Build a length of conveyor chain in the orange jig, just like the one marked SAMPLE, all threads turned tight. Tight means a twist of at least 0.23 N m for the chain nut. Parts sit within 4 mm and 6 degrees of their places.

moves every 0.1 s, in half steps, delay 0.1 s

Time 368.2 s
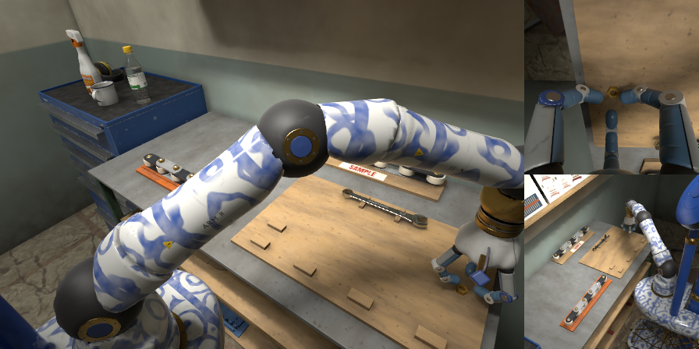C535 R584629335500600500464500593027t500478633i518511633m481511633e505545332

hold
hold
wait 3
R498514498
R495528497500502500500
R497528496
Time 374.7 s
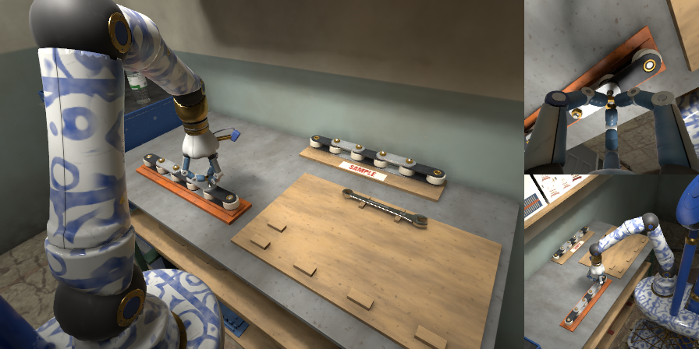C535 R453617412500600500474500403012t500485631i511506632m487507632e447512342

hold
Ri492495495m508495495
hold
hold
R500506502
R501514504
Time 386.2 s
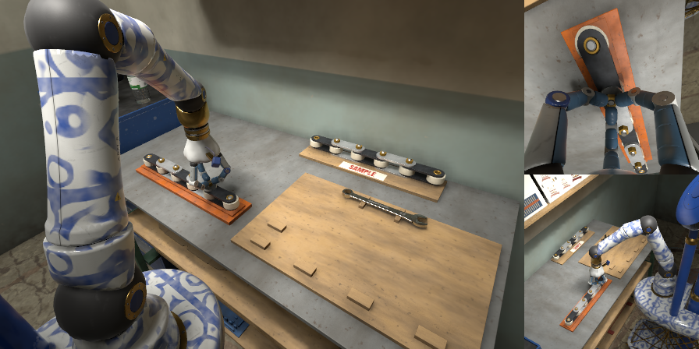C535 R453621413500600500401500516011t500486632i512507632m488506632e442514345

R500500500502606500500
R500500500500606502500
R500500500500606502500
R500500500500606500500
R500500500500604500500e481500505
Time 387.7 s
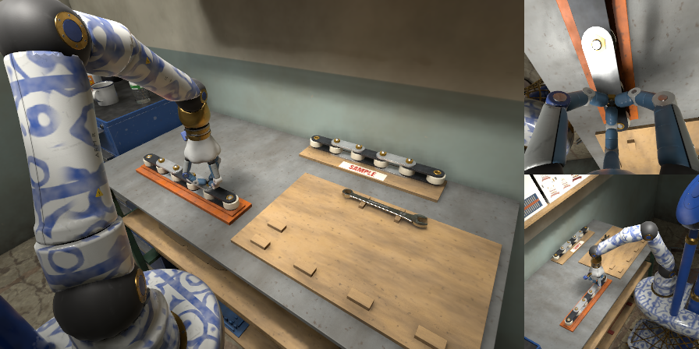C535 R453621413500600499600500495011t500486632i512507632m488507632e430515348

R498500500500606500500
R498500500500606500500
R498500500500604500500
R498500500500604500500
R498500500500606500500e467510508
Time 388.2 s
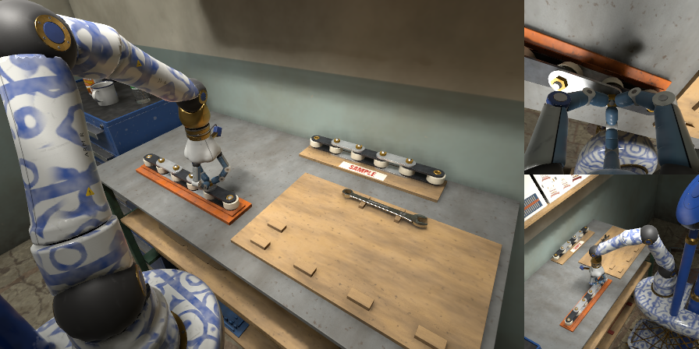C535 R453621413500600500549500413011t500487632i512507632m488507633e424516349

R498500502500606500500
R498500502500598500500
R498500500500560500500
R498500500500520500500
Rt500505496m509496495
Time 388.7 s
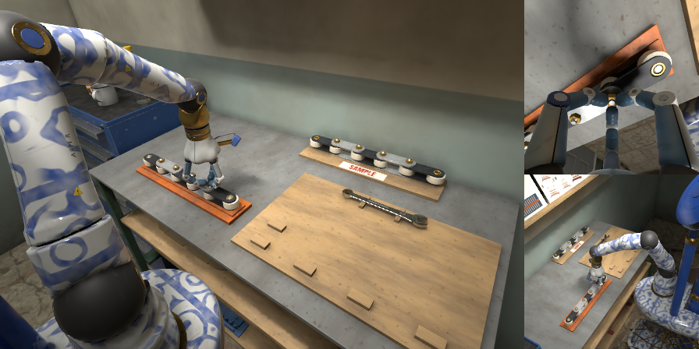C535 R453621413500600500473500404011t500487632i512507632m489507632e418518351

hold
Rt500504497i494496496m507497496
Rt500501499i498499499m502499499
R498502502500496500500t500499500i500501500m499500500
R500502500500494500500i501501500m498501500
R500500500500488498500t500497500i502501500m497501500
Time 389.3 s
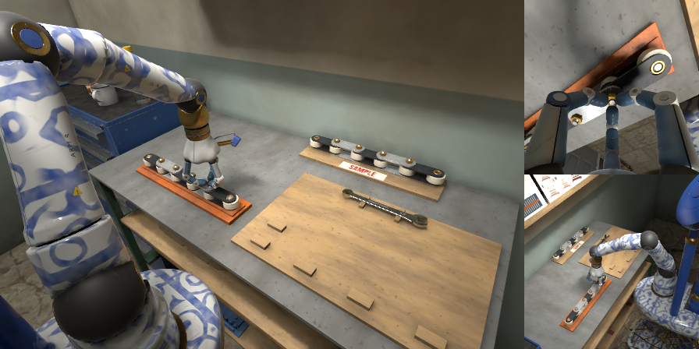C535 R453621413500600500475500403012t500486632i513508632m489507632e418518351

R500500500500472498500t500497500m497502500
R500500500500452500500t500495500i505503500m495503500
R502500500500428500500i505503500
R502500500500406500500i504502500
R500500500500396500500i501500500
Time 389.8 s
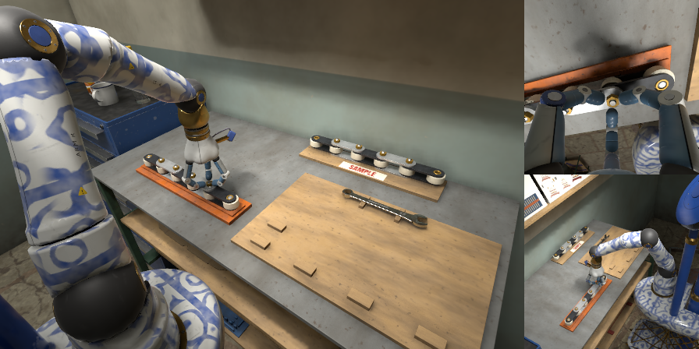C535 R453622413500600500530500405024t500480632i518511632m483510632e423517350

R500498500500396500500t500499501m499500500
R500500500500396498500
R500500500500394498500
R500500500500396500500
R502498500500396500500
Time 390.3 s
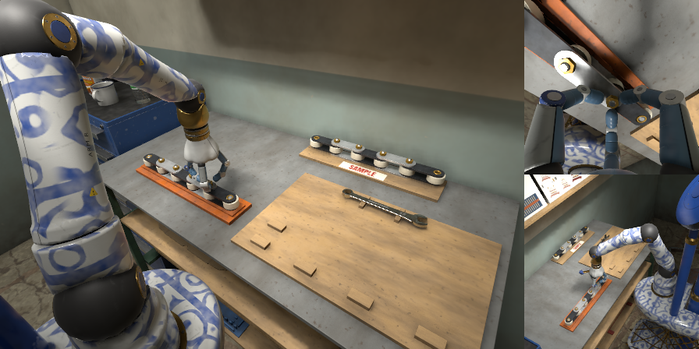C535 R453622413501600500597499475025t500479633i518510632m483510633e429515348

R502498500500396500500
R500500498498394500500
R500500500498396500500
R500500500500396500500
R500500500500396500500
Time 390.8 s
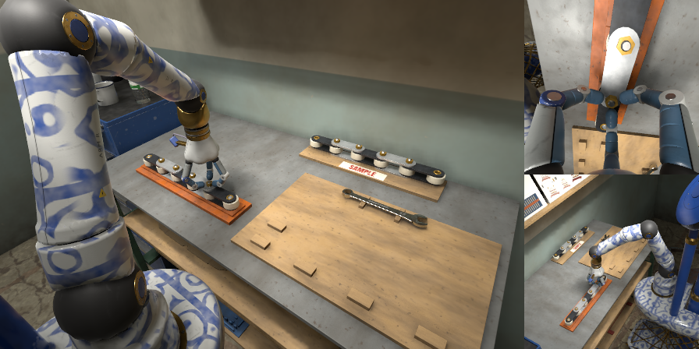C535 R453622413500600500573500568025t500479633i518510632m482510633e435514347

R500500500500396500500e508500499
R502500500500394500500
R500500500500394500500
R500500500500396500500
R500500500498396498500
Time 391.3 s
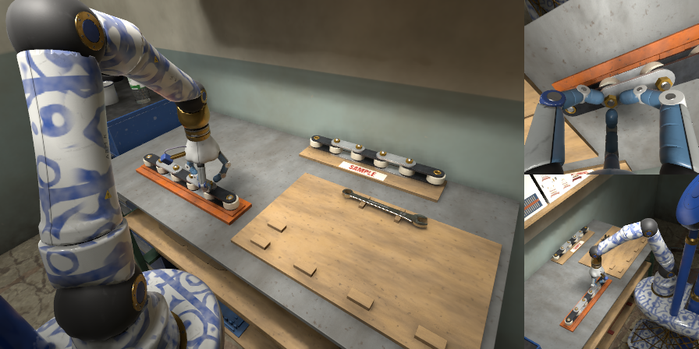C535 R453622413500600500481500598025t500479633i518510632m482510633e438514346

R500498498498396498500
R500500500500396500500
R502500500500396500500
R500500500500396500500
R500500500500394500500
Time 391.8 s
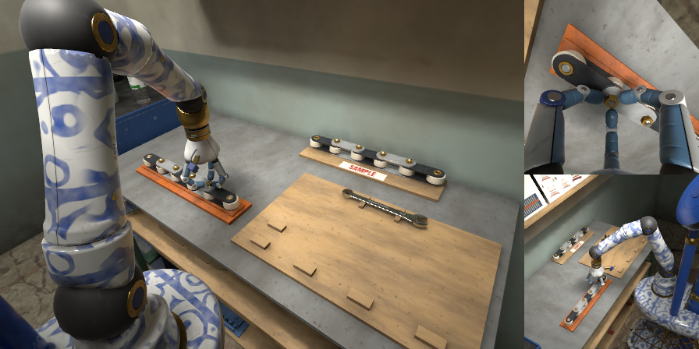C535 R453622413500600500407500537025t500479633i518510632m482510633e443513345

R500500498500394500500
R500500500500396498500
R500498500500396498500
R500500500498396500500
R502500500498396500500
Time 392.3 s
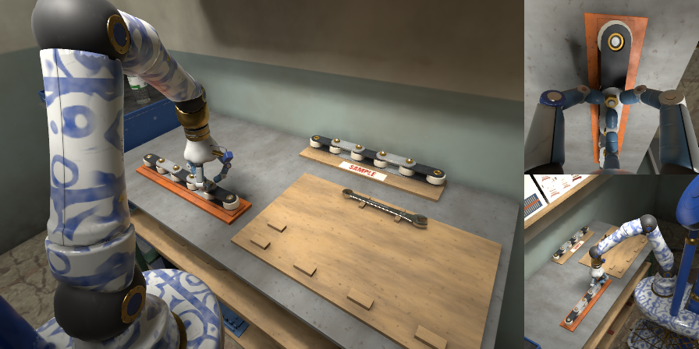C535 R453622413500600500419500441025t500479633i518510632m482510633e447514345

R502500500500394500500e508500499
R500500498500402500500
R500500498500440500500
R500500500500480500500
hold
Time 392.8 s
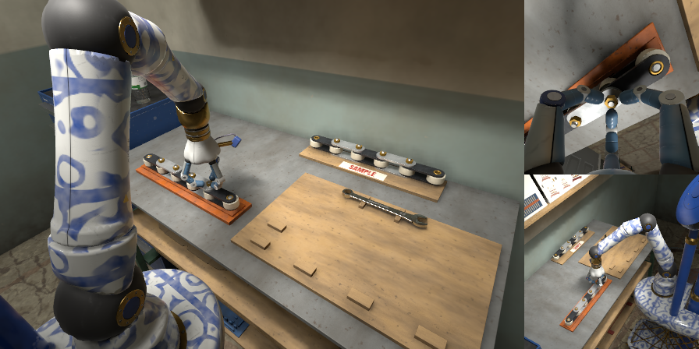C535 R453622413500600500474500403025t500479633i518510632m482510633e449514345

hold
hold
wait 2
R500500500500498500500t500505499i496498500m504497500
hold
R500498500500498500500t500505500i496498500m504498500
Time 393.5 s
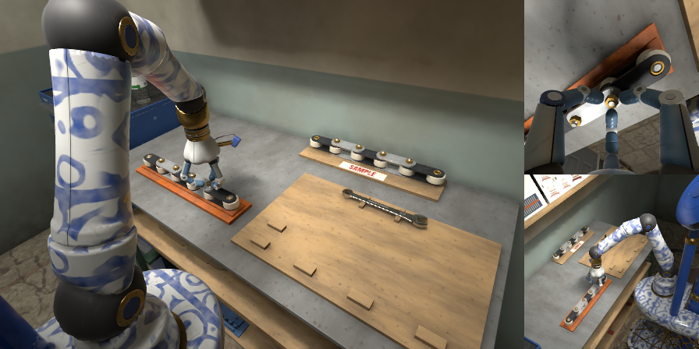C535 R453622413500600500474500403021t500482632i517510632m484509633e449514345

Rt500504500i496498500m505498500
R500500500500502500500i496498500m504498500
R500500500500506500500t500499500i496498500m504497500
R500500500500524500500t500501499i499499499m502499498
R500502500500546500500t500503497i496497496m505497495
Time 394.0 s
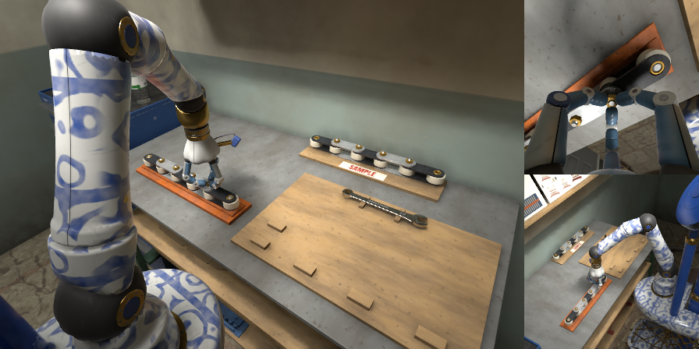C535 R453621413500600500473500404013t500485633i513508633m488507633e449514345

R500502500500574500500t500507496i492496494m508495493
R502500500502594500500t500504498i494498496m505496496
R500500500502602500500t500504498i494497496m506496496
R500500500500606500500t500504498i494496496m507496495
R500500500500606500500
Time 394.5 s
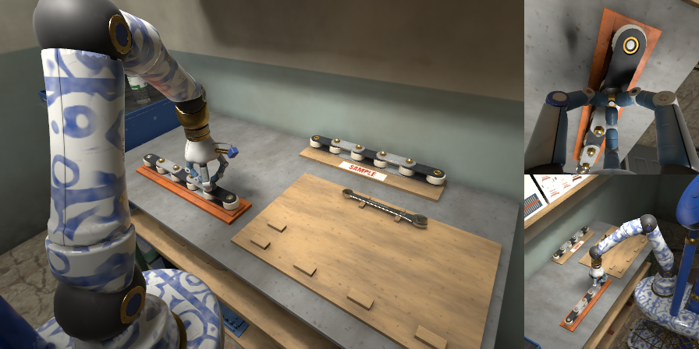C535 R453622413501600500411500455012t500486632i512507632m488507632e445514345

R500500500500606502500
R500500500500606502500
R500500500500606500500t500505497i493496495m508495495
R500500500500604500500e478500504
R500500500500604500500
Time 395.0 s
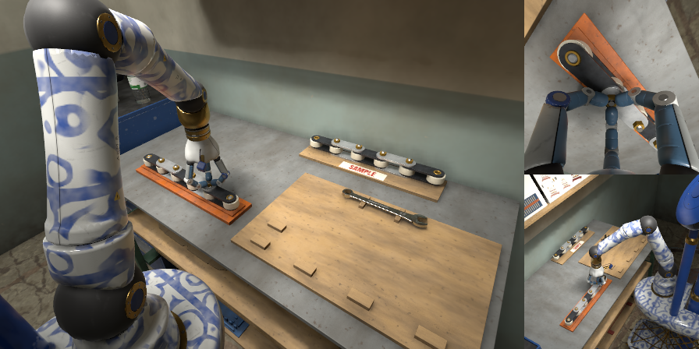C535 R453622413500600500415500552012t500486632i512507632m488507632e441514346

R500500500500606500500
R500500500500606500500
R498500500502604500500
R498500500502604500500
R498500500500606502500
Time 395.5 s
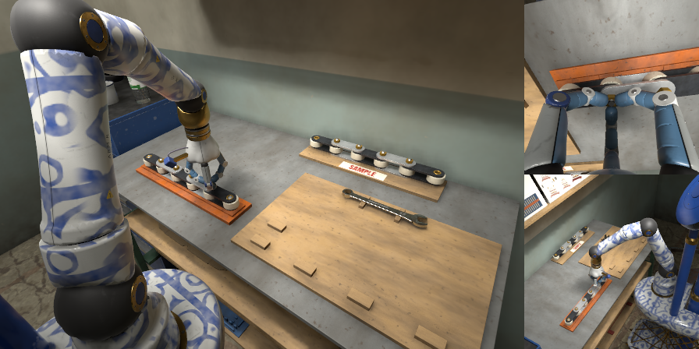C535 R453622413501600500498500600011t500486632i512507632m488506632e437514346

R498500500500606502500
R498500500500606500500
R498500500500606500500
R498500500500604500500e476502504
R498500500502604500500m509495493
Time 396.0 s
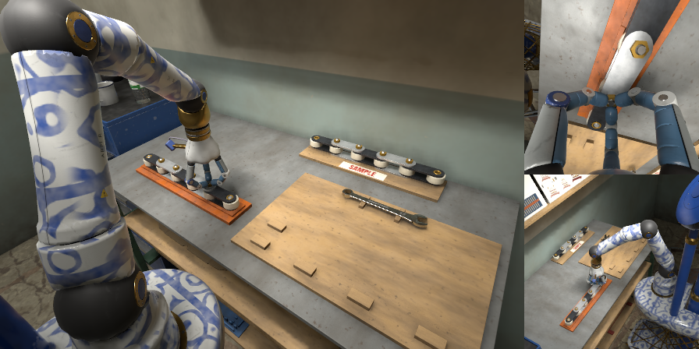C535 R453622413500600499584500554011t500486632i512507632m488507633e433514348

R498500500502606500500
R498500500500606500500
R498500502500604500500
R498500502500604500500
R498500500500606500500
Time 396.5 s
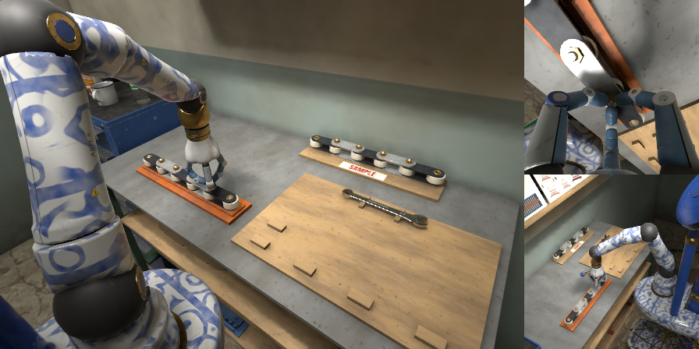C535 R453622413500600499591500458011t500486632i512507632m488507633e428515349

R498500500500606500500e471508507
R498500500500606500500
R498500502500606500500
R498500502500604500500
R498500502500596500500
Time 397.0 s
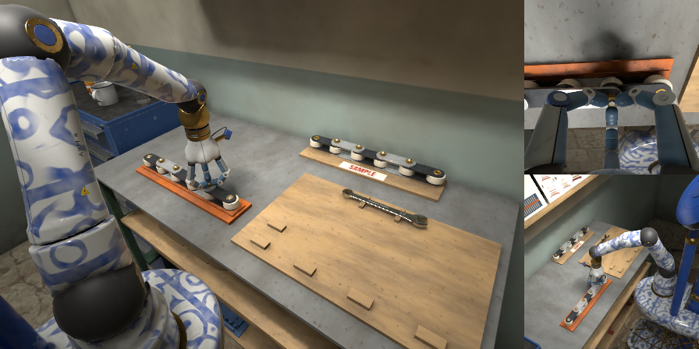C535 R453622413500600499511499401011t500487632i512507632m489507632e420518351

R498500500500560500500
R498500500500522500500
hold
hold
R500500500500496500500t500504498i494496496m506495496
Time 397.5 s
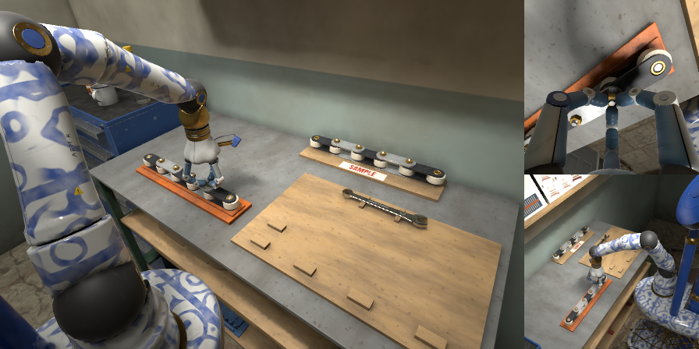C535 R453622413500600499474500403011t500486632i513507632m489507632e418518351

Rt500501500i498499499m502498499
R498500500500494500500t500499500i501500500m499500500
R498502502500488500500t500498500i501501500m499501500
R500502500500472500500t500497500i502501500m498502500
R502500500500452500500t500497500i502501500m497502500
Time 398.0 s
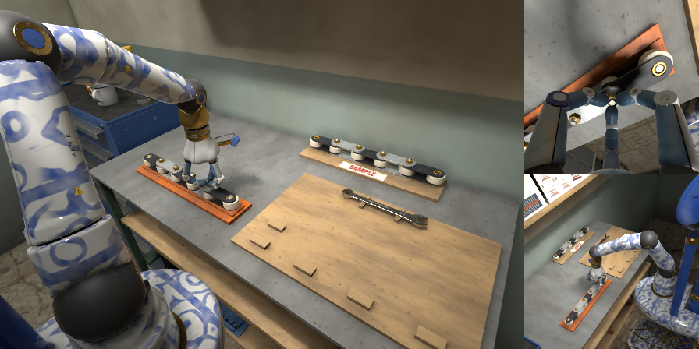C535 R453622413500600500482500402014t500485632i514508632m488507632e419518351

R500500500500426500500t500496500i504502500m495503500
R500500500500406498500t500496500i504502500m495502500
R500500500500398498500
R502498500500396500500i501500500
R502498500500394500500
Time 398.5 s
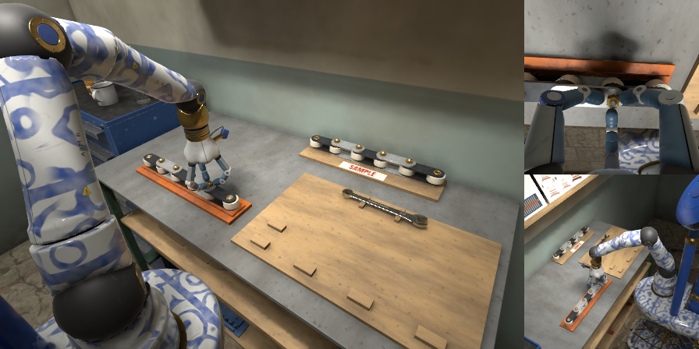C535 R453622413501600499558499419024t500480632i518510632m483510632e426516349

R500500500500394500500
R500500500500396500500
R500500500500396500500
R500500500500396500500
R502500500500396500500e512498498
